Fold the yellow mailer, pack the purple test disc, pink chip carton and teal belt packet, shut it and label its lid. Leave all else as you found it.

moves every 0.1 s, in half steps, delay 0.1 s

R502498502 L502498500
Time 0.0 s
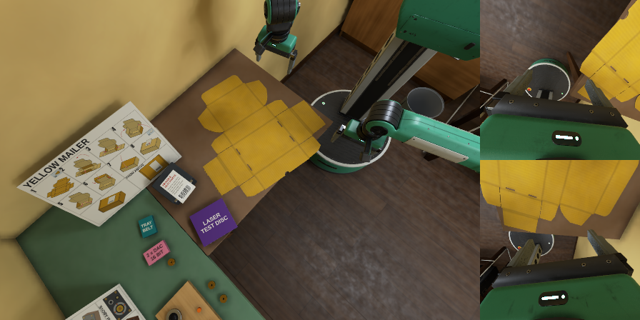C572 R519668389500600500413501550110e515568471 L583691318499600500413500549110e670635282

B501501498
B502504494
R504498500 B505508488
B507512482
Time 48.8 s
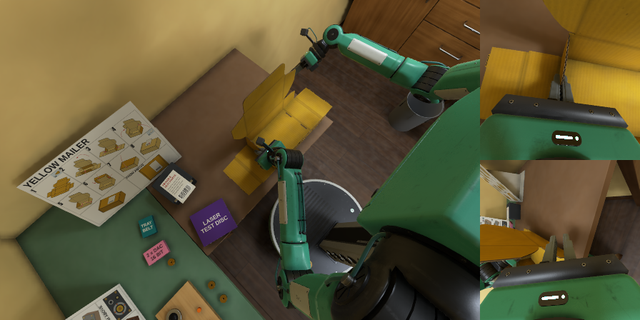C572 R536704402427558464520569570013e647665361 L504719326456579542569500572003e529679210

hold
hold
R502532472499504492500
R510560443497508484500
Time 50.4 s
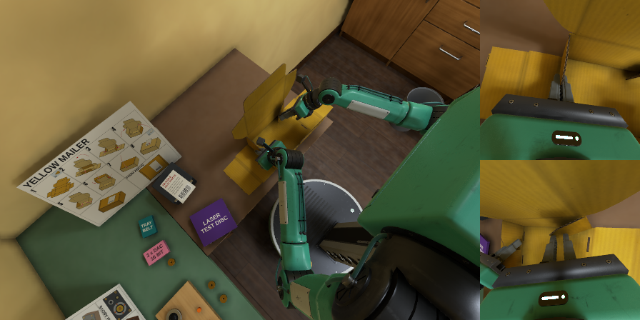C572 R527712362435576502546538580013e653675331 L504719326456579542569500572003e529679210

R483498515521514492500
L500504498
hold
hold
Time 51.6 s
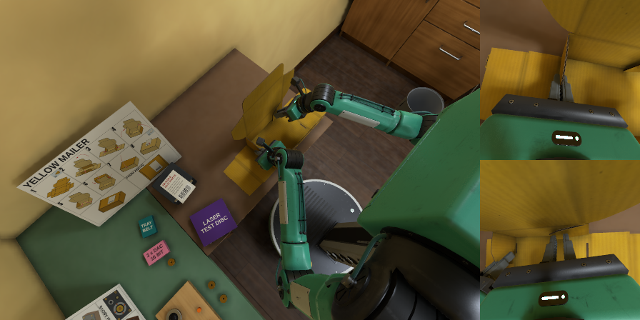C572 R524712364439578515554526580013e646678325 L504719326455579542569500573003e529679210

R618500505447472514500e622442579
R629496522449476514500e617434571
R634496532459482513500e609432548
R634496534473486512500e598436525
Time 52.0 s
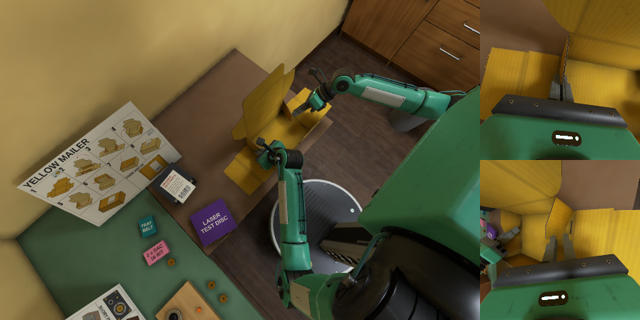C572 R545712366433572480538555574013e668668339 L504719326456579542569500572003e529679210

R631496520485492509500e592440499
R626498499492496505500e588444478
R605498462496498504500e579450456
R573498429498498502500e564460445
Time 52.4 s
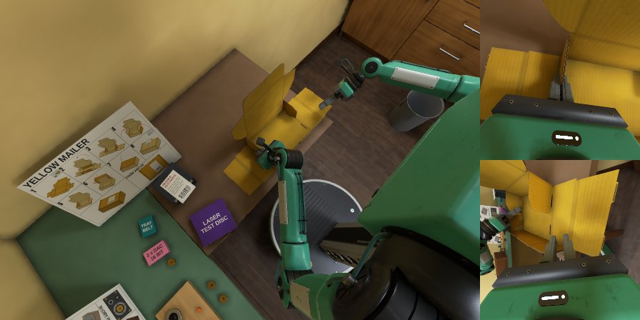C572 R573712371430564467529567568013e688655340 L504719326456579542569500572003e529679210

R514498419e529488454
R463498433e492516475
R427500485
R411500532
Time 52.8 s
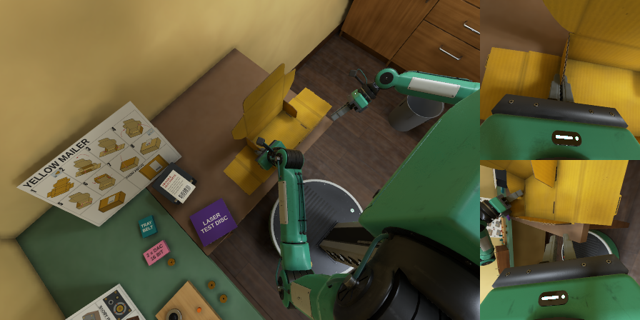C572 R579712357430563466528568568013e695652331 L504719326456579542569500572003e529679210

R403500543
R402498523500500498500
R407498489503504492500
R417498462503506484500e432540501
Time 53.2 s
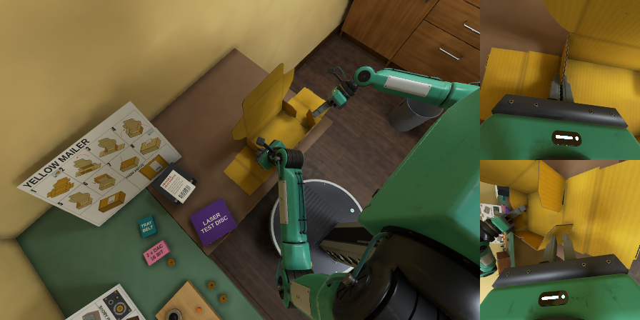C572 R559712363431563465528568568013e679661339 L504719326455579542569500573003e529679210

R434498441504508472500e436536491
R455498432507510460500e437534489
R479498432508510450500
R497498438506510442500
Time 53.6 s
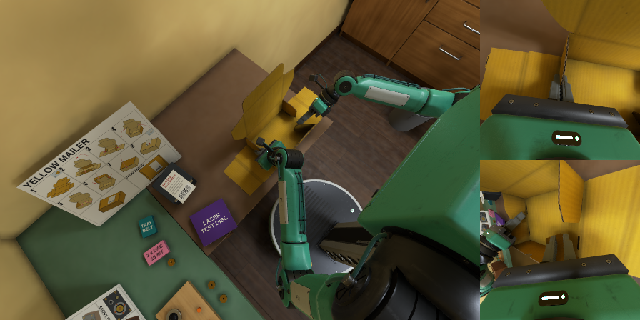C572 R545712353442576470543559568013e666669339 L504719326456579542569500573003e529679210

R509498455508508444500
R516498467508506452500
R513498481504502470500
R507498492
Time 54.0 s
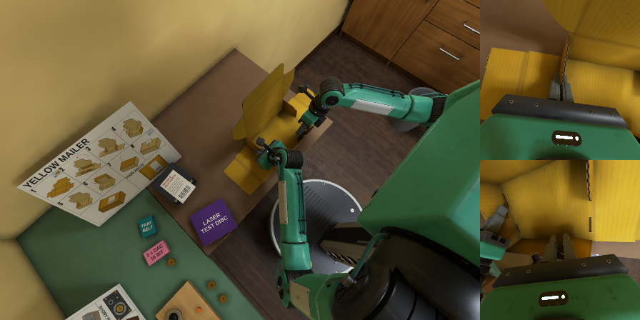C572 R546712342473594478565535567013e652673339 L504719326456579542569500572003e529679210

hold
hold
hold
hold
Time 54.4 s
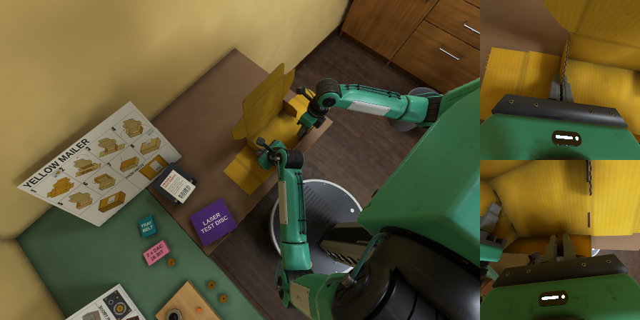C572 R547712342478595478567531568013e650674340 L504719326456579542569500572003e529679210

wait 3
R500498504500500502500
R497494534493500514500
R499488566486498527500
R515476595475498536500
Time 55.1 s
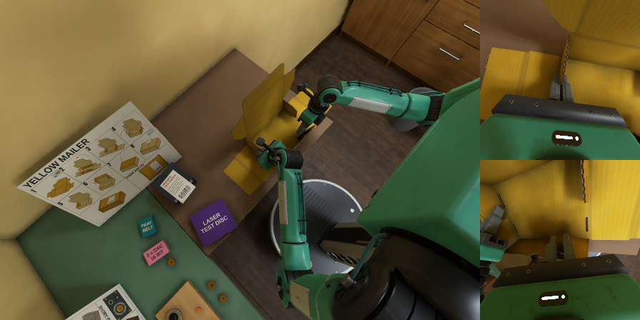C572 R546711346472593475565537567013e652673341 L504719326456579542569500572003e529679210

R532464609471498540500
R554458614472498532500e552466534
R568456611476498522500
R576458608481498511500
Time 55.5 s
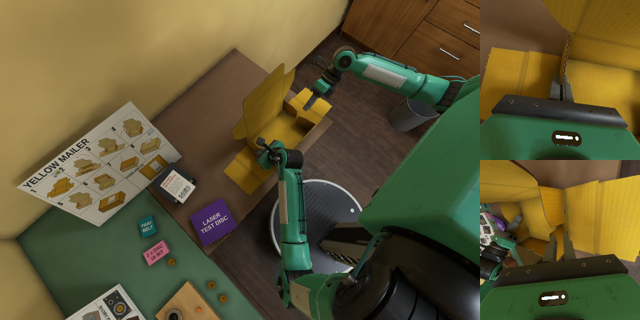C572 R554704369452577458551564557013e662667348 L504719326456579542569500572003e529679210

R579462602486500503500
R572468590490500499500 L500504496506502494500
R563478573494500498500 L498504496513500489500e486496479
R554510560496500498500 L498502494517500485500
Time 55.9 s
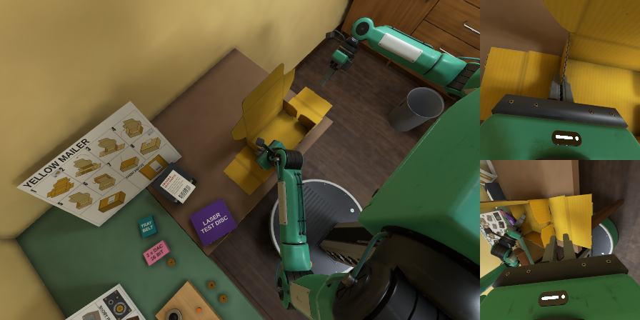C572 R570697390450571451549571551013e669659357 L504719326458579544569497572003e528679209

R547542548 L496502494519500485500
R528566524 L498504494517502485500
R504568500 L498504494515502487500
R478550474 L498504496511500493500
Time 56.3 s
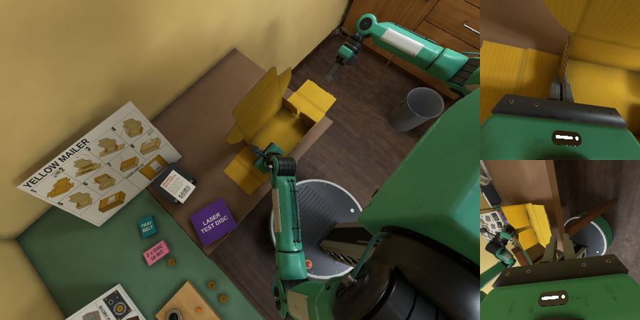C572 R578707399450570450550571550013e670657360 L504719326466578553568482571003e526678204

R459526459
R450508450
R450494448
R452466448e485516485 L502502498498502504500
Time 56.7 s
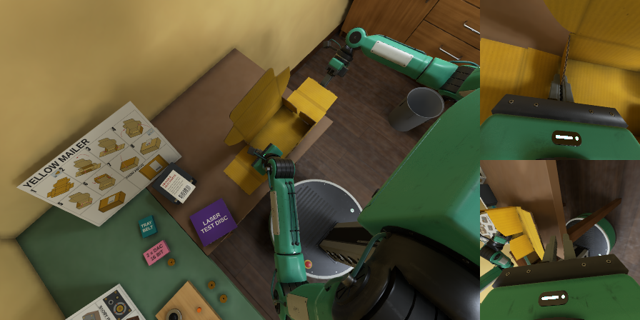C572 R569712390450571450550571550013e666661356 L503719326468577555567478571003e525678202

R452442450 L502502498493500508500
R451438452 L502504500489500513500
R457450455 L504504500487500515500
R474472470 L502504500491500511500
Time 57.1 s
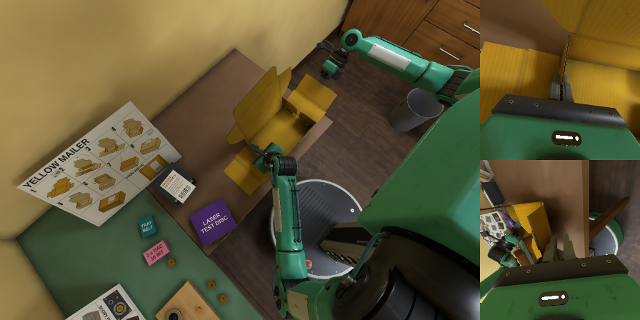C572 R560702381450571450550570550013e664663354 L504719326463578550569487571003e526678205

R489488487 L502504498
hold
hold
R478490476 L502504498491500509500
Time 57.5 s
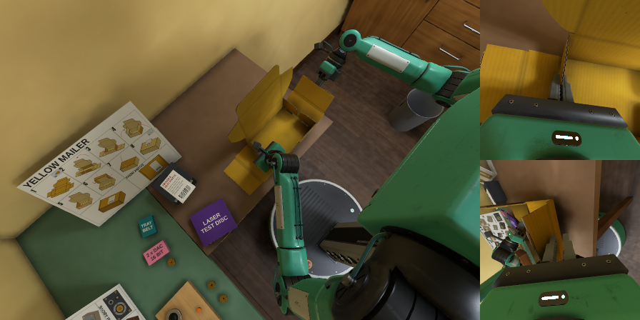C572 R557700378450571450550570550013e663664354 L504719326461579548569490572003e527679206

R459484457 L502504498487500515500
R467486463 L502504498489500513500
R487492485
hold
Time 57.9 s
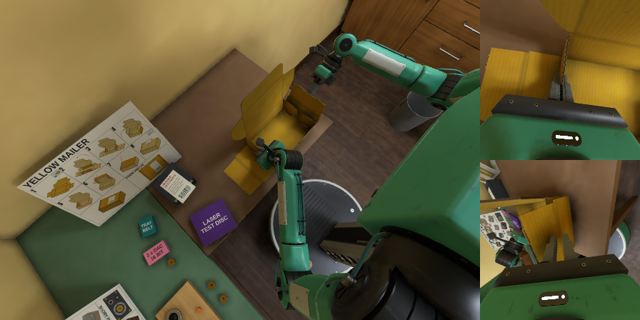C572 R552698372450571450550570550013e660665353 L504719326456579543569499572003e528679209

hold
R500498498500500500540
R500498498500500500540
R500498498500500500535
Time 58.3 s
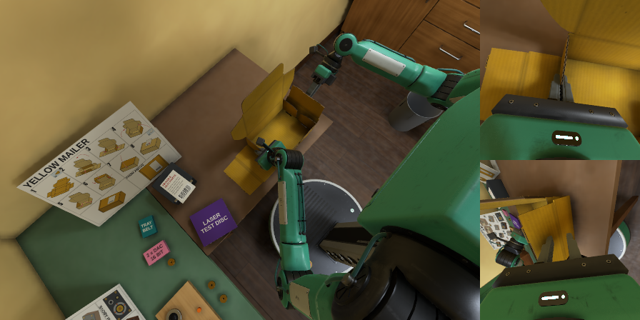C572 R552698373450571450550571550038e660665353 L504719326456579543569500572003e528679210

hold
hold
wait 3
R498500494
R485510481
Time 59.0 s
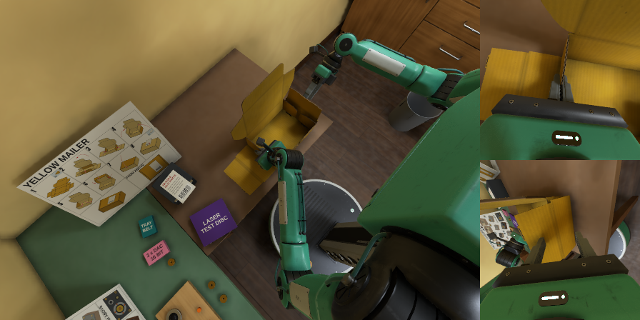C572 R552698373450571450550571550062e660665353 L504719326456579543569500572003e528679210

R468520468
R461520461504504504500
R460516465508508507500
R464512469514512505500
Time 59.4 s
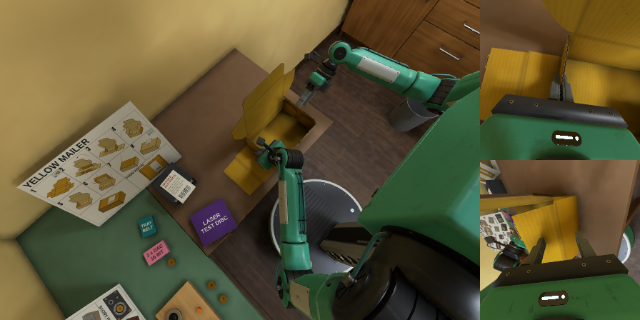C572 R546701367448570451550571550062e657668350 L504719326456579542569500572003e528679210

R466508475522516502500
R471510484541518491500e492514469
R477512492562520480500e482516473
R478514500574520475500e472518472
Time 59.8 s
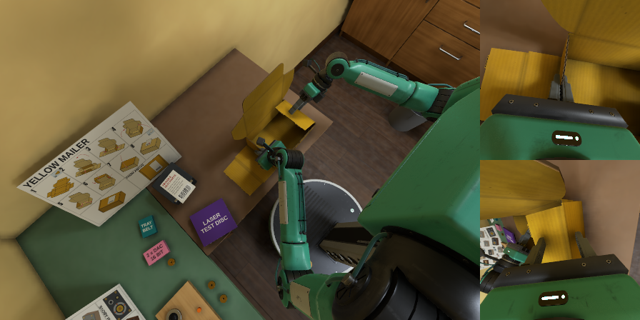C572 R540704363446580473557558558062e656671344 L504719326455579542569501572003e528679210

R481516509578516474500
R485522513574512477500
R489528513567508483500
R493538514552504498500
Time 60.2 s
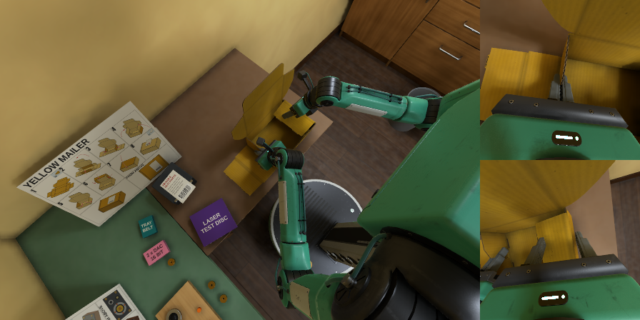C572 R536708365460589524570512571062e650674338 L504719326455579542569501573003e529679210

R495546514537502511500
R514534523532500500500
R530512530531500482500
R526500526522500480500
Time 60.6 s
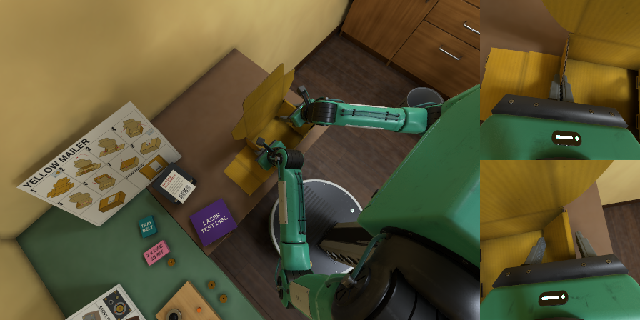C572 R536715368460578548570492571063e651675333 L504719326456579542569500572003e528679210

hold
R504498502
R502498500502500500500
hold
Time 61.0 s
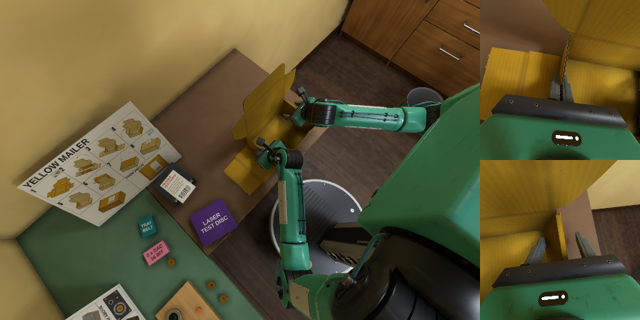C572 R539715371466578553569483570063e651675334 L504719326456579542569500572003e528679210

hold
R500498498500500500460
R500498498500500500460
R502498498500500500460
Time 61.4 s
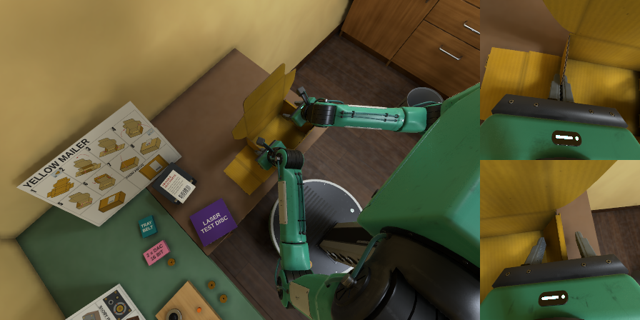C572 R539715371465577553569483570051e651675334 L504719326456579542570500572003e528679210

R502498500500500500460
hold
hold
hold
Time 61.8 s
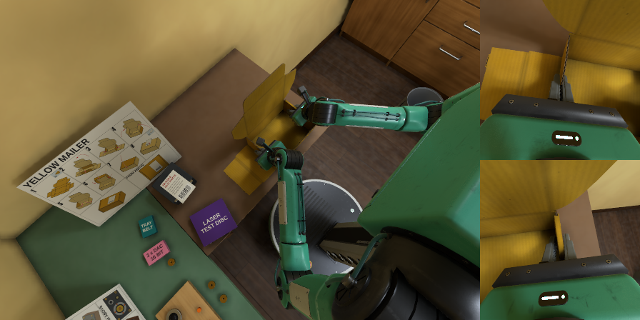C572 R539715371464578551569485571015e652675334 L504719326456579543570500572003e528679210

hold
R498512496496504506507 L500504498500500502511
R496522494487504513500
R496530494489502509500
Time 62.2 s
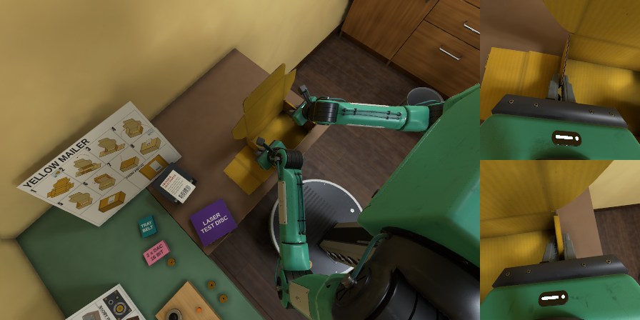C572 R539716371461578549570491571014e653675334 L504719326456579542570500572014e528679210

R498532496
R498536498500500502507
R498542500 L500502498502500500500
R498540500
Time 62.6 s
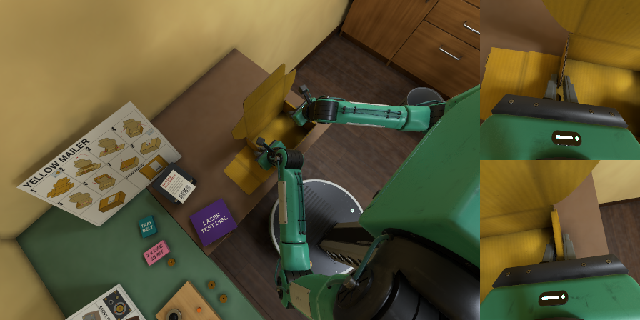C572 R539719370460580544570496571014e653674334 L504719326456579542570501572014e528679210

L500504498
hold
hold
R496538502
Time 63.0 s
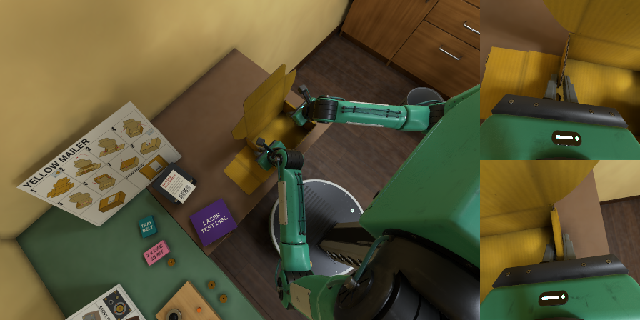C572 R539719370461582543570496571013e653674334 L504719326456579543570500572014e528679210

R496542502
Re505502488
hold
R496540504
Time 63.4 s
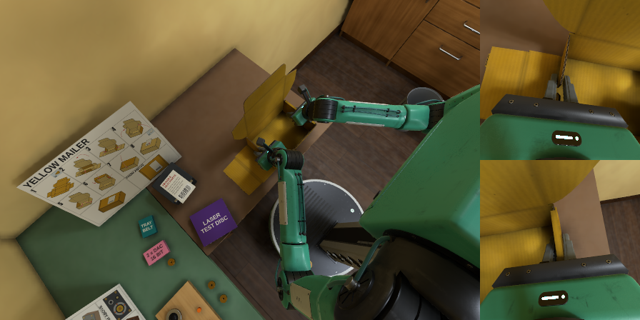C572 R539720370461582542570496572013e652674335 L504719326456579543570500572014e528679210

hold
hold
hold
hold
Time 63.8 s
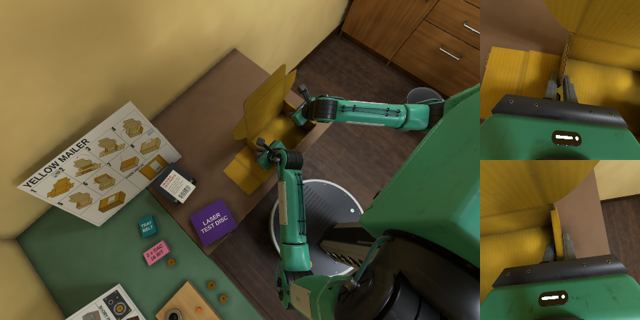C572 R539720370461582542570496572013e652674336 L504719326456579543570500572014e528679210

hold
hold
hold
hold
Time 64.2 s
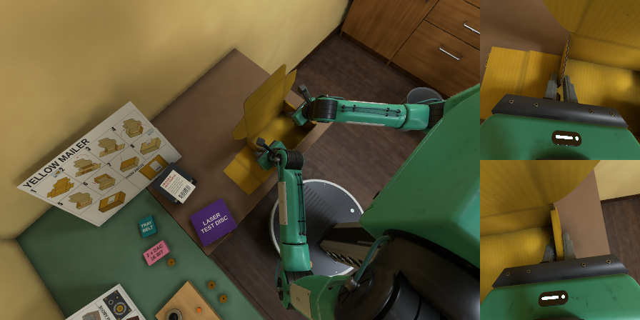C572 R539720370461582542570496572013e652674336 L504719326456579543570500572014e528679210

hold
hold
hold
L500504500
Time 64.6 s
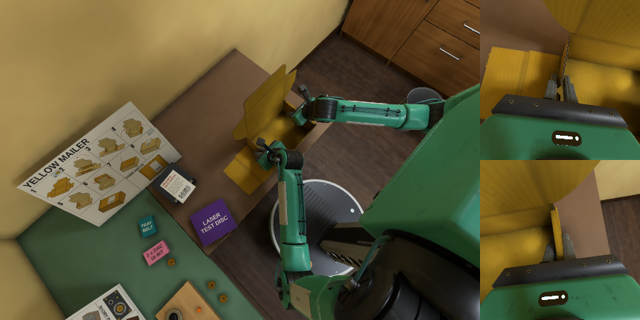C572 R539720370461582542570496572013e652674336 L504719326456579543570500572014e528679210

hold
hold
hold
hold
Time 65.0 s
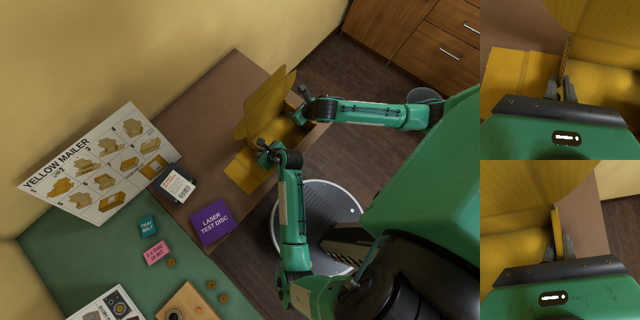C572 R539720370461582542570496572013e652674336 L504719326456579543570500572014e528679210

hold
hold
hold
hold
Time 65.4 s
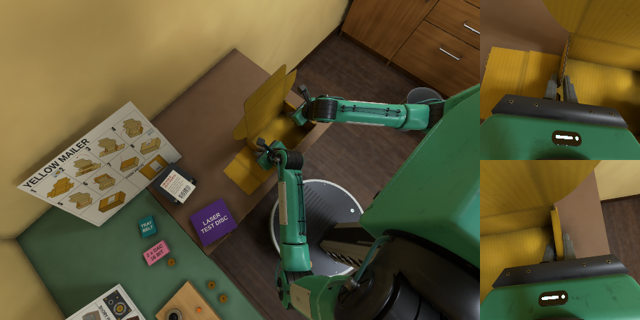C572 R539720370461582542570496572013e652674336 L504719326456579543570500572014e528679210

hold
hold
hold
hold
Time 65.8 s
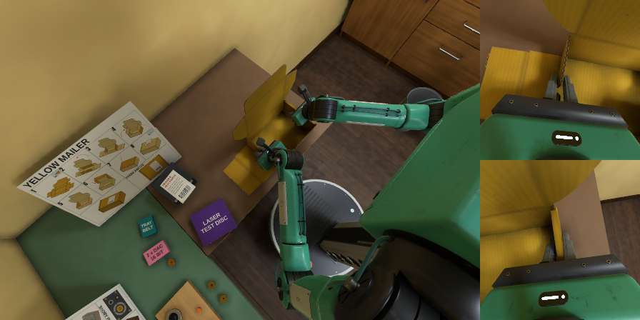C572 R539720370461582542570496572013e652674336 L504719326456579543570500572014e528679210

hold
hold
hold
hold
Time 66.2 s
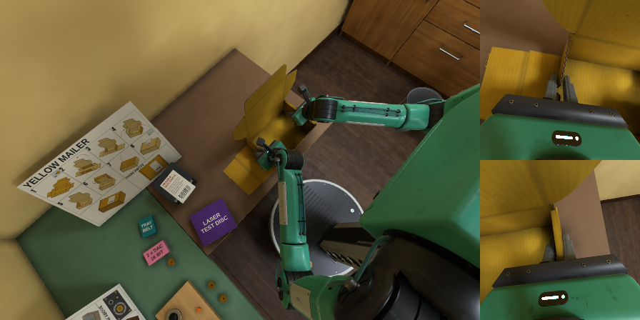C572 R539720370461582542570496572013e652674336 L504719326456579543570500572014e528679210

hold
hold
hold
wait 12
R498520500506502504490
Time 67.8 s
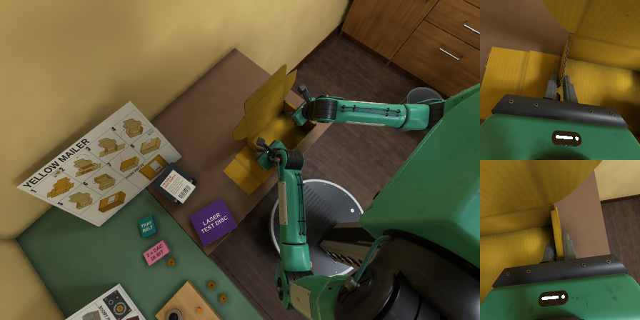C572 R539720370461582542569496572013e652674336 L504719326456579543570500572014e528679210

R500502496502502502500
R498498496502500502500
R498498496506498500494 L504496494
R500500498508500501495 L526458472
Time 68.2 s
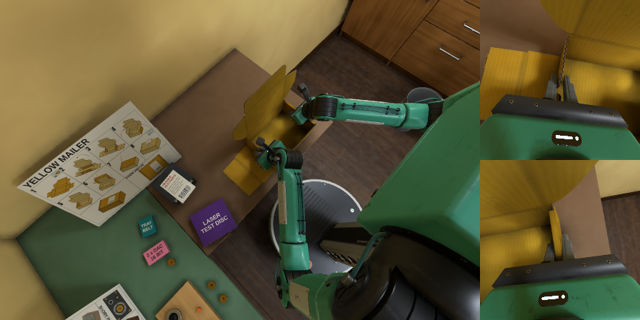C572 R539719369462584539570499572009e653675336 L504719326456579542570500572014e528680210

R502500498508500501495 L546416447502500498500e515492459
R502500498506502500495 L537402437503506486500
L507418438502512472500
L468448447501518456500e452482450
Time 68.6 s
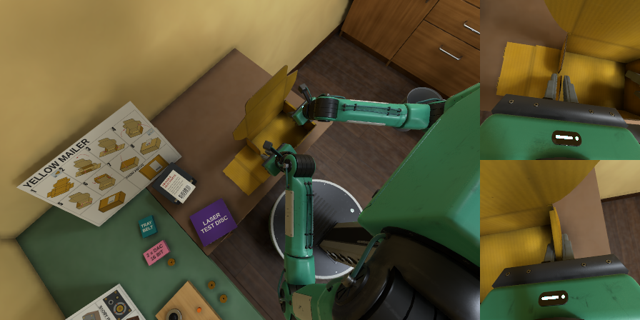C572 R539719369461583540570499572009e653674335 L511703317462581545571495570014e529678202

L441468456502522446500
L427478456504522440500
L423486454505518438500
L417492450505514436500
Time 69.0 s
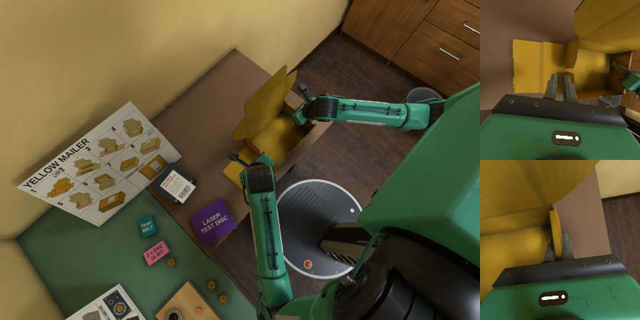C572 R539719369461583539570499572009e653674335 L499697307502587549573465559014e515673192

R502502500502500504500 L408496445505512432500e428462473
R502502502495500510500 L398500440505510428500e439468489
R504502502491500513500 L408518441506506446500
R504500502489500517500 L438542449
